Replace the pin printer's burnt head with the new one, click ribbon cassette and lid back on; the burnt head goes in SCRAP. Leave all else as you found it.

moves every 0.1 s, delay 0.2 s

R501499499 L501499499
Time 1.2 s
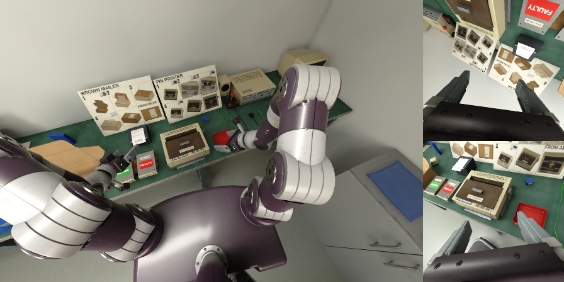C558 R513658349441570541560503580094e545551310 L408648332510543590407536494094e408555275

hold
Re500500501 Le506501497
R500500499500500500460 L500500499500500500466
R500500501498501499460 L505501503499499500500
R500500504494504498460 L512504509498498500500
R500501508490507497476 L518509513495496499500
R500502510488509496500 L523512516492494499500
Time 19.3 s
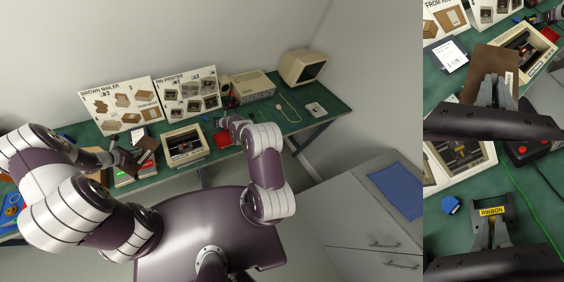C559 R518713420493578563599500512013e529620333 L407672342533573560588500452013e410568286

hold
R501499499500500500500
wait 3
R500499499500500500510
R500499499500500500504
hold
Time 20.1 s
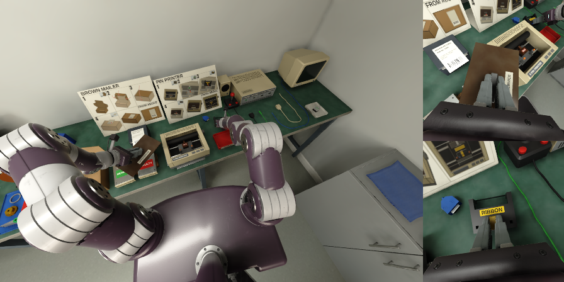C559 R518713420493578563599499512013e529621333 L407672342533573560588500452013e410568286

hold
R501495499
R501485499500500501500
R499474497499500501500
R495466494498499500500
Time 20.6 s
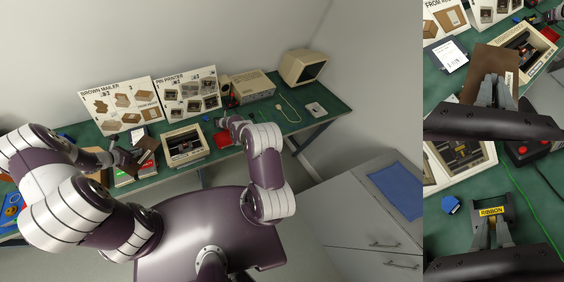C559 R518712420493578563599499512017e529620333 L407672342533573560588500452013e410568286

R489462489497498499500
R480465481495496499500
R472472473494496499500
R466480468494496499500
R463487466494495499500
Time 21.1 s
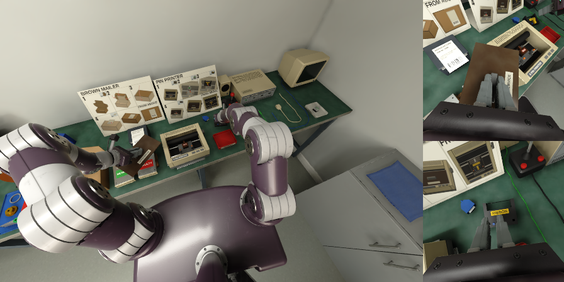C559 R513696415491580559599500515017e527600333 L407672342533573560588500452013e410568286

R462492465493494499500
R462494464492494498500
R462495463493495498500
R462495463493495499500
R461495463493495499500
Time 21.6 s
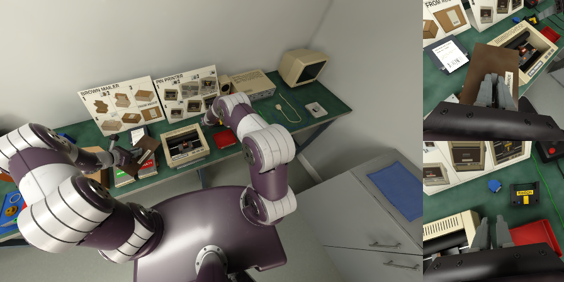C558 R495689400488586550597500523017e515584330 L407672342533573560588500452013e410568286

R462497463493495498500
R462499463494495498500
R464503465495495499500
R469510469495496499500
R478515476496497499500
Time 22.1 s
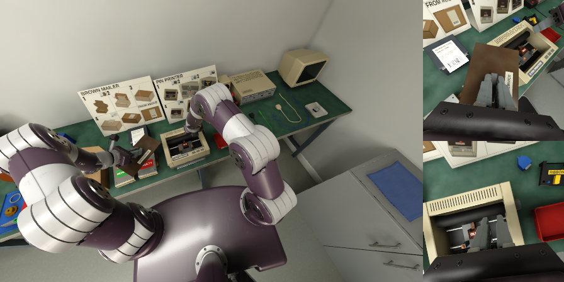C559 R474686381488592538595499532017e500576326 L407672342533573560588500452013e410568286

R488517485
R496513493
R500506497
hold
hold
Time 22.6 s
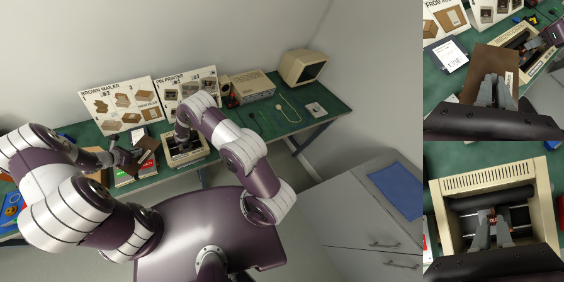C559 R461694370488594532593499537017e491580324 L407672342533573560588500452013e411568286

hold
R501509500500500500527
R501519501
R501521501
R501517501
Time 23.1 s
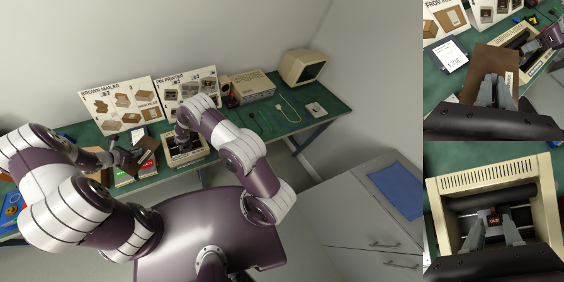C558 R460697370488594532593500537044e491582324 L407672342533573560588500452013e410568286

R501513500
R501509500
R501505499
hold
hold
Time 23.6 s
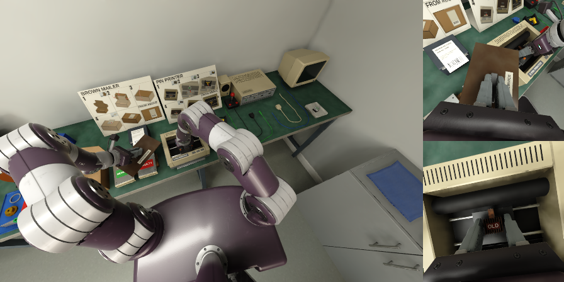C559 R460705370488594532593500537044e490591325 L407672342533573560588500452013e411568286

hold
R502499499500500500460
R502499499500500500460
R502499499500500500490
R502499499500500500490
R502498499500500500490
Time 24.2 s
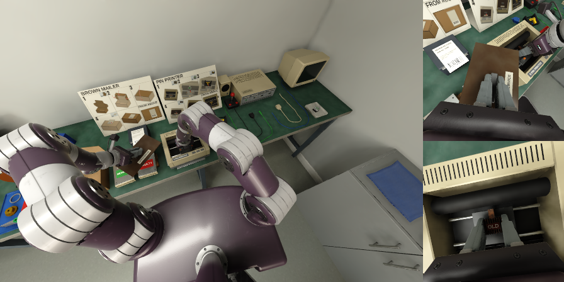C559 R460705370488594532593500537033e490591325 L407672342533573560588500452013e411568286

R502496498
R502493498
R502490498
R502487498
R502485498
R502487498
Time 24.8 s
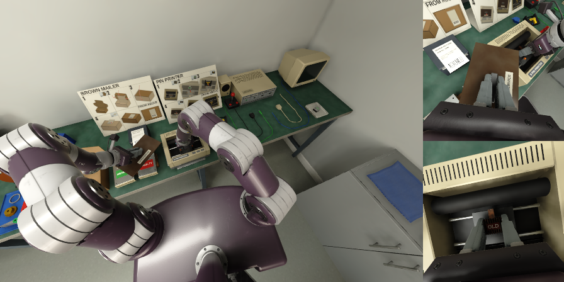C559 R461705369488594531593500537033e491590324 L408673341533573560588500452013e411568285

hold
hold
hold
hold
hold
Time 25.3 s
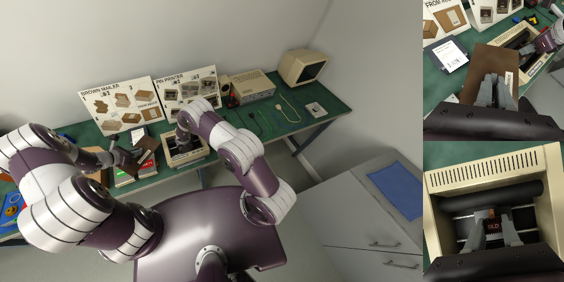C559 R460701370488594532593500537033e490587325 L407672342533573560588500452013e410568286

hold
R501498498
R501498498
hold
hold
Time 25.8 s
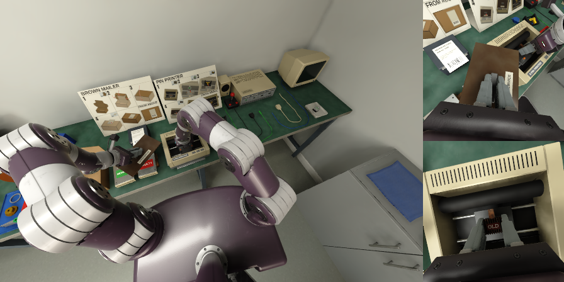C558 R460701370488594532593500537033e490587325 L407672342533573560588500452013e410568286

hold
R502485499
R505471500500502500500
R518466504500506500500
R533469508500510500500
R546480512500513500500
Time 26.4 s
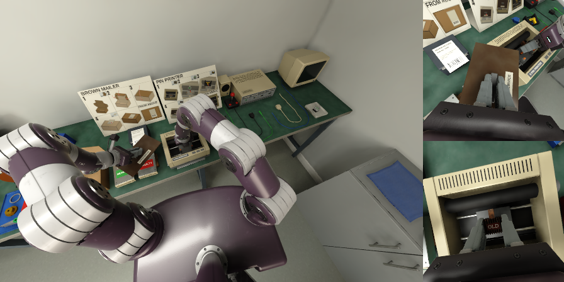C559 R461695370488594532593500536033e491582324 L407672342533573560588500452013e411568286

R553493515500514500500
R555501516500516500500
R555504516500517499500
R555505516501517499500
R555507515501517499500
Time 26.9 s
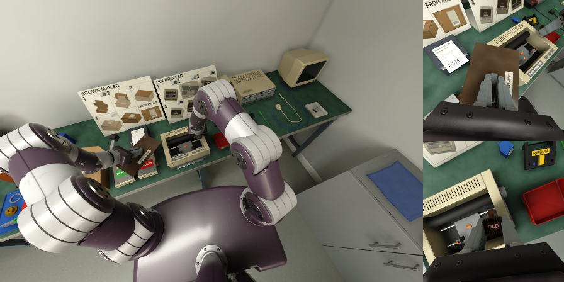C559 R484687377495594534599501513033e504573327 L407672342533573560588500452013e410568286

R554510515501517500500
R552514514501516500500
R545521512500514499500
R536526510500512499500
R521524506501508500500
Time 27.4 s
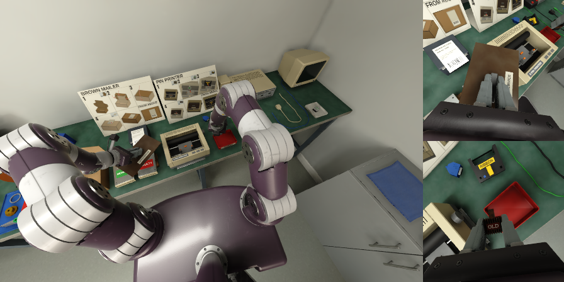C559 R513692385506594534598501482033e519578333 L407672342533573560588500452013e410568286

R509518501501504500500
R503510499
hold
hold
hold
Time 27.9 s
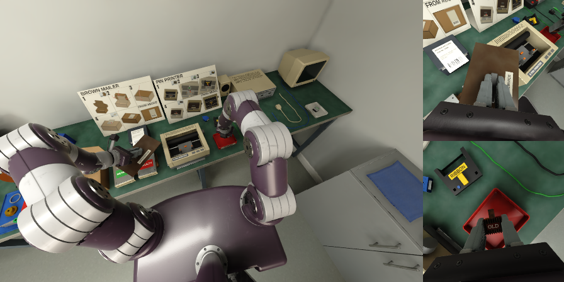C559 R523704388511594533595500469033e523589336 L407672342533573560588500452013e410568286

hold
hold
R500500499
R500500500
hold
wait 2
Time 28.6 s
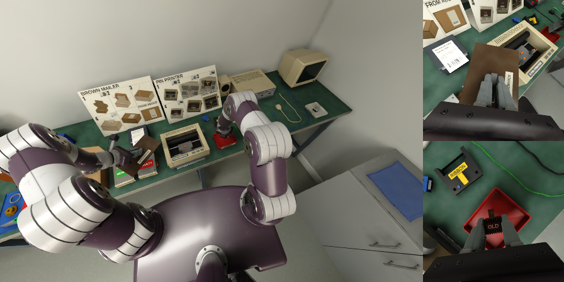C559 R523704388511594533595500469033e523589337 L407672342533573560588500452013e410568286

R501509499
R501518499
R501521499
R500519499
R500515498
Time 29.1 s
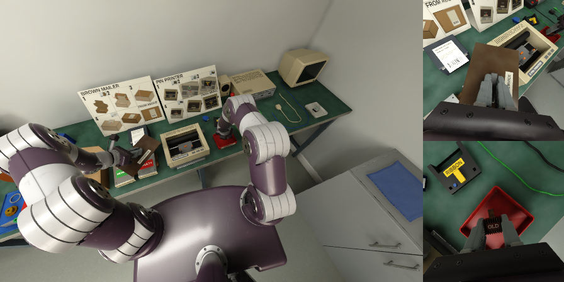C559 R523708389511594533595500469033e523593337 L407672342533573560588500452013e410568286

R501510498
R501503499
hold
hold
hold
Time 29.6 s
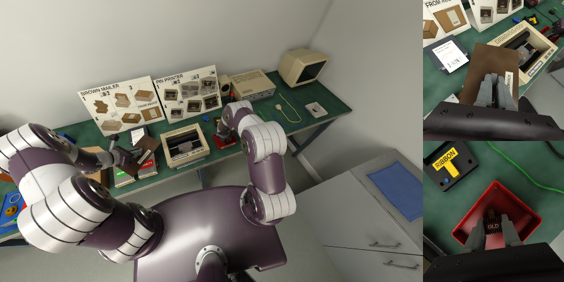C559 R523715388511594533595500469033e523600338 L407672342533573560588500452013e410568286

R501500499500501500517
hold
hold
hold
R500492500
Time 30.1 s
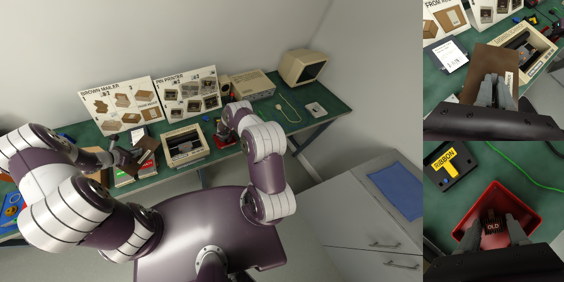C559 R523716388511594533595500469050e523600337 L407672342533573560588500452013e410568286

R500480500
R505468499500502500500
R512459500500506500500
R523458502500510500500
R534462504500513500500
R542470504499514500500
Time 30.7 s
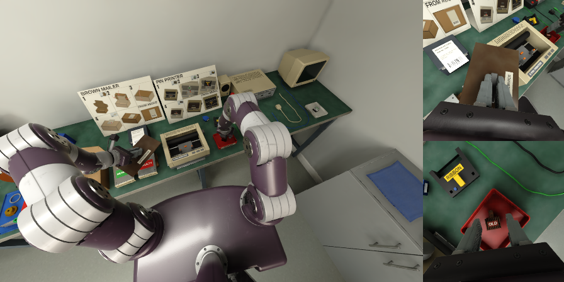C559 R525703389512594533594500465050e524588337 L407672342533573560588500452013e410568286

R547475505499515500500
R548480506499514500500
R544483505500512500500
R535487503500509499500
R526490503500506499500
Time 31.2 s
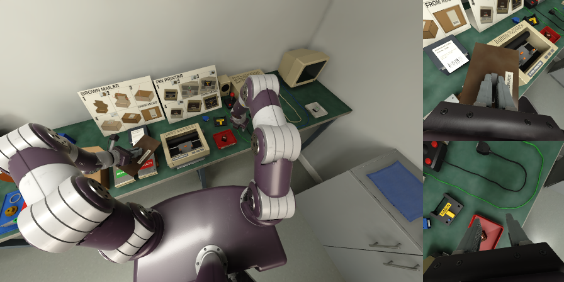C559 R547687391519594528582500442050e536575338 L407672342533573560588500452013e410568286

R515494501500503499500
hold
hold
R500499499
hold
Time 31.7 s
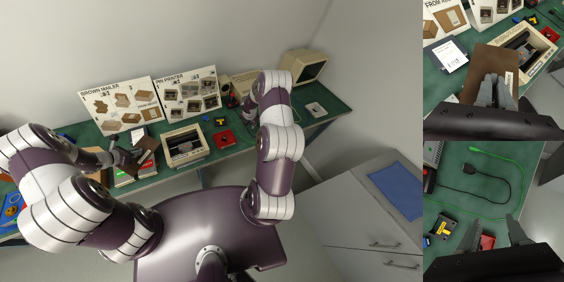C559 R558683393523594526576500435050e542572338 L407672342533573560588500452013e410568286

R501499499 B501498500
B502492500
B505484500
B507476500
B510468500
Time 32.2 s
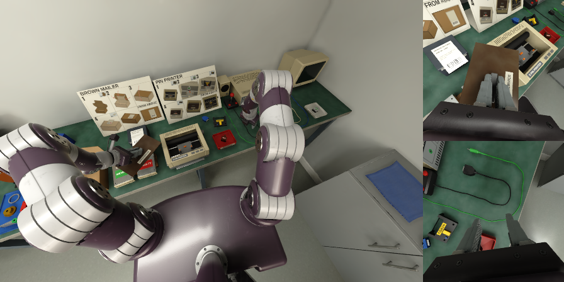C558 R559683393523594526576500435050e543572339 L407672342533572560588500452013e411568287

B512460501
B514454501
B516449500
B517445500
B518439500
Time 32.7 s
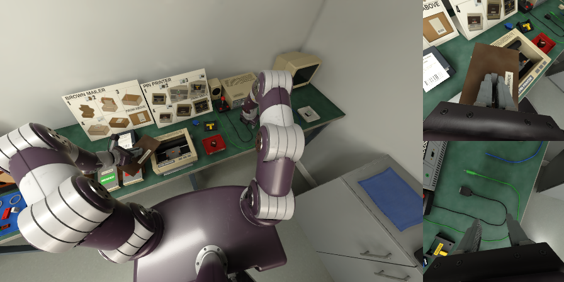C558 R559683393523594526576500435050e543572339 L408672342533573560588500452013e411568286

B519436501
B520434501
B520434500
B521433500
B520435501
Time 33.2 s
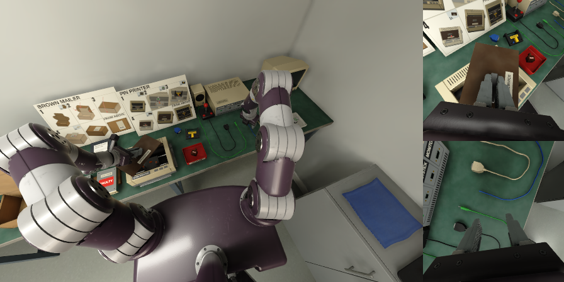C559 R558683393523594526576500435050e542572338 L407672342533573560588500452013e410568286

B519439501
B518441500
B517445500
B515450500
B513457500
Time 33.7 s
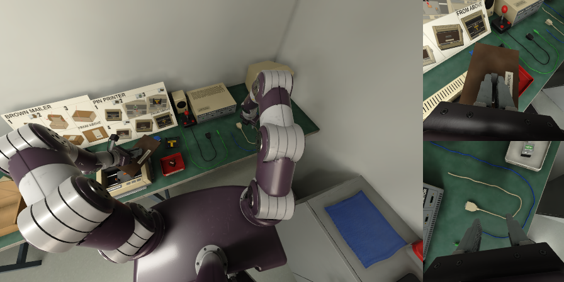C559 R558683393523594526576500435050e539572336 L407672342533573560588500452013e407568284

B511463500
B509470501
B507479501
B504487500
B502494500
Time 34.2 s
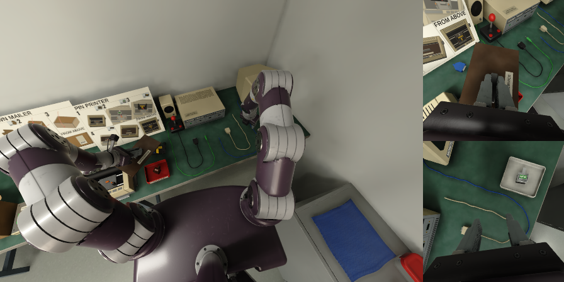C559 R558683392523594526576500435050e540572337 L406672341533573560588500452013e408568285

hold
hold
hold
hold
hold
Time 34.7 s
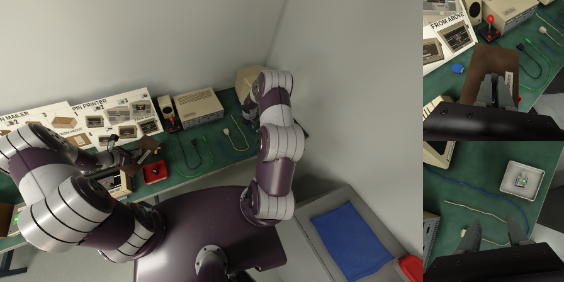C558 R559683393523594526576500435050e542572338 L407672342533573560588500452013e410568286

hold
hold
hold
R513503500500502500500
R527508502500505500500
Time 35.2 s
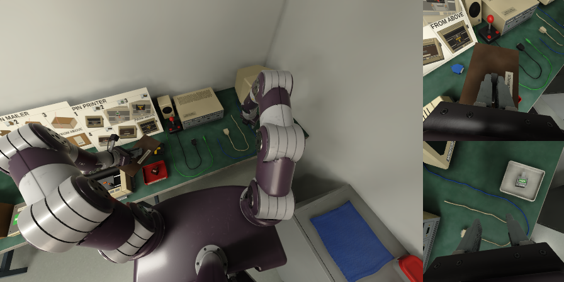C559 R558683393523594526576500435050e542572338 L407672342533573560588500452013e410568286

R539513504500509500500
R548516505500512500500
R551519504501514500500
R550521504501515500500
R544524504500513500500
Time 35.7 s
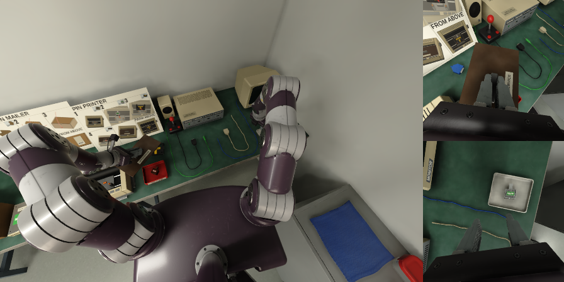C559 R574689394526594523567499426050e551579341 L407672342533573560588500452013e410568286

R535526503500510499500
R521523501501507499500
R510517500501505499500
R503509499
hold
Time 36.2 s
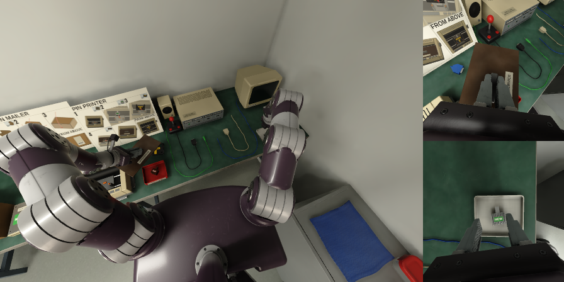C559 R595703396530594516549500413050e562594345 L407672342533573560588500452013e410568286

hold
hold
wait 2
R499499500
hold
hold
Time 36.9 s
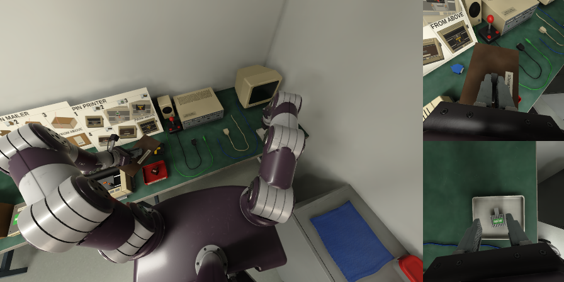C559 R595705396531594517548500412050e563597345 L407672342533573560588500452013e410568286

R500498499
hold
hold
R502508494500501501506
R504516490
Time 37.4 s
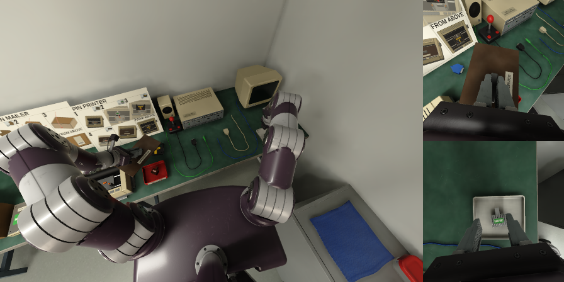C559 R595704396531594517548500412050e562597345 L407672342533573560588500452013e410568286

R504518493
R502517497
R501514499
R500510499
hold
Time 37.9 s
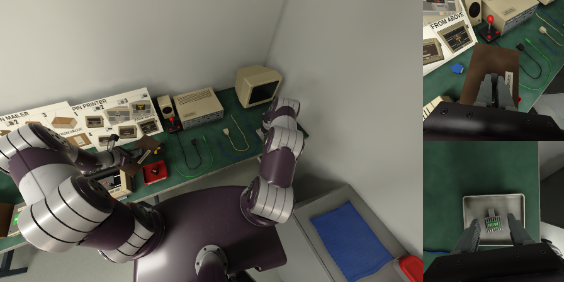C559 R596713394530594516547500412056e564603345 L407672342533573560588500452013e410568286

R500500499
R500499499
hold
R500499499500500500460
R500499499500500500460
R500499499501500500460
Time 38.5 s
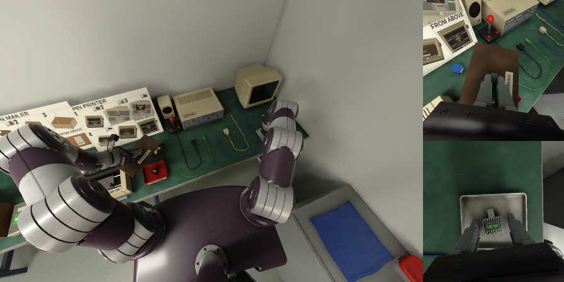C559 R597715394530594516547500412055e564606345 L407672342533573560588500452013e410568286

hold
R499497499500500500500
R499486499
R499473500
R494462498500496500500
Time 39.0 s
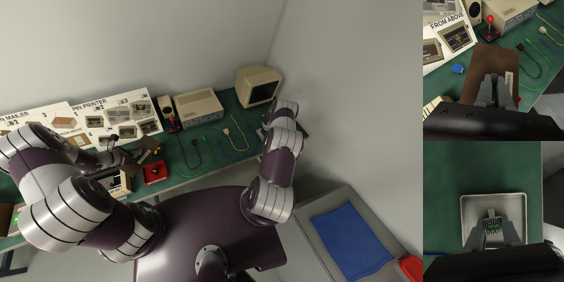C559 R596714394530594516547500412033e564605345 L407672342533573560588500452013e410568286

R487455496500491500500
R476457494499488500500
R465464493499486500500
R456475492499485500500
R451483491500484501500
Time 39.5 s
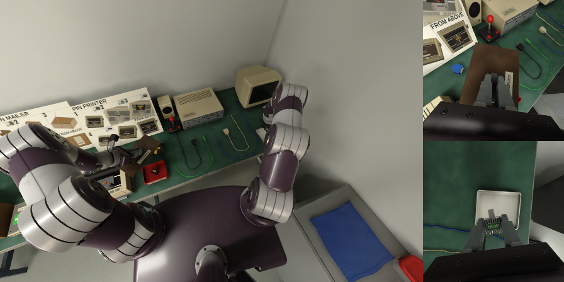C559 R591696393528594520557500418033e561586342 L407672342533573560588500452013e410568286

R449489490500483501500
R448492489499482500500
R449494488499483500500
R448495489500483501500
R448495489500484501500
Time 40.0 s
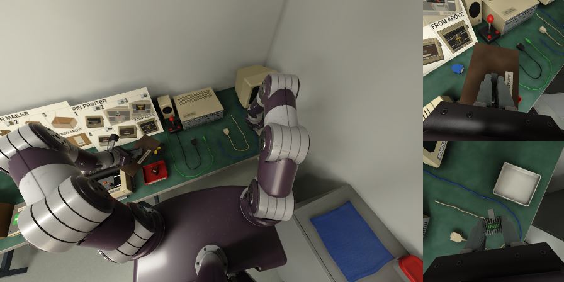C559 R565687389522594527579499439033e547574337 L407672342533573560588500452013e410568286

R448494488499485501500
R453494489499487501500
R459496491500490501500
R470497493500493501500
R480497495500496500500
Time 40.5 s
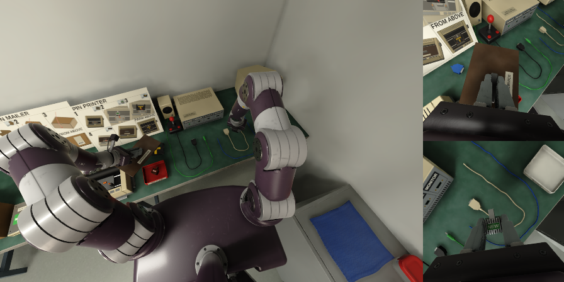C559 R536684384512594531594499465033e533570332 L407672342533573560588500452013e410568286

R491499496500498500500
hold
hold
hold
hold
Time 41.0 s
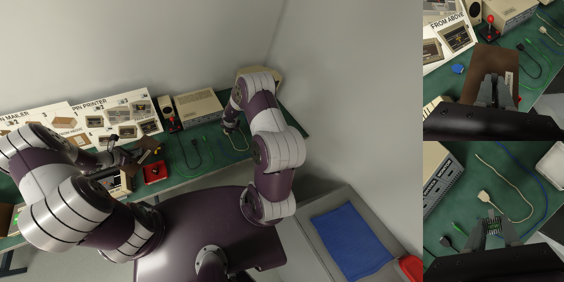C559 R528683383511594532595500470033e528569330 L407672342533573560588500452013e410568286

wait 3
B499502500
B498508500
B495516500
B492524499
R497498497 B490532499
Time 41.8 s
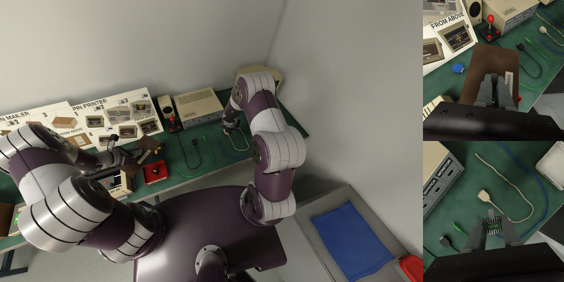C559 R528683383510594532595500470033e527569330 L407672342533573560588500452013e409568285

B488540500
B485547500
B483553499
B483556499
B481561499
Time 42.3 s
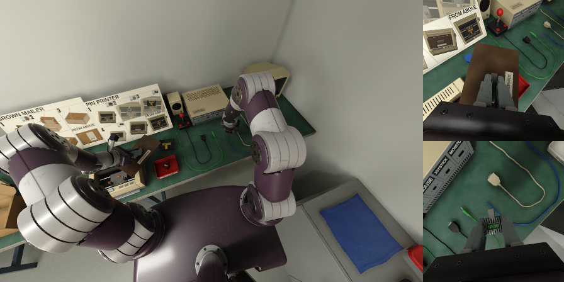C559 R528684383510594532595500470033e527569330 L407672341533573560588500452013e409568285

B480563499
B479566499
B479566499
B479567499
B480565499
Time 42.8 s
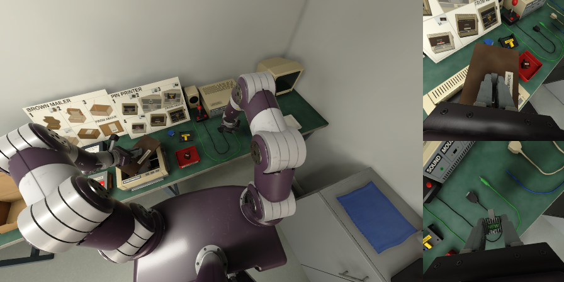C559 R528683383510594532595500470033e528569330 L407672342533573560588500452013e410568286

B481561499
B482558499
B483554500
B485548500
B487542499
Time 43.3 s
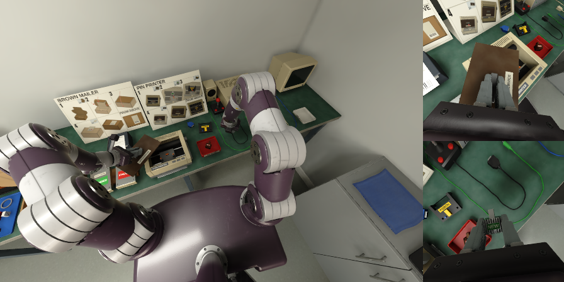C558 R529683383511594532595499470033e526569329 L407672342533572560588500452013e408568285

B489536499
B491529500
B493521500
B496512500
hold
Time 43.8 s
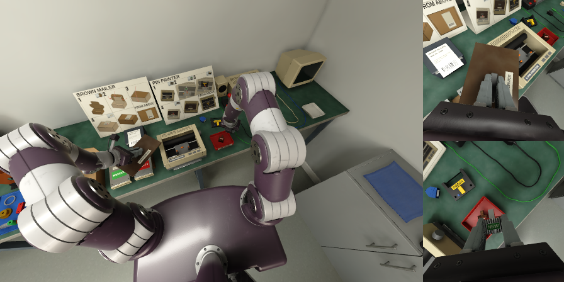C558 R529683383511594532595499470033e529569331 L408672342533573560588500452013e411568287

hold
hold
hold
hold
hold
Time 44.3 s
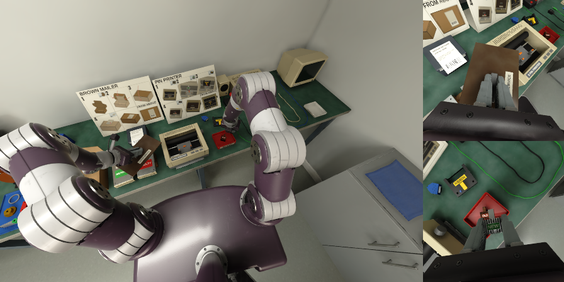C559 R528684383510594532595500470033e527569330 L407672342533573560588500452013e410568286

hold
hold
hold
R489499497500498500500
R475499494500495500500
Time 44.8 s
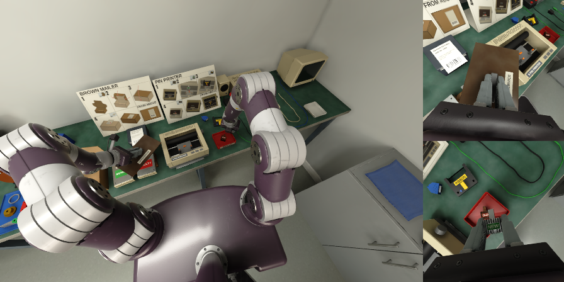C558 R528683383511594532595500470033e528569331 L407672342533573560588500452013e410568286

R463498491500491500500
R455498490500488500500
R450499490500486501500
R449500489500484501500
R449499489500483501500
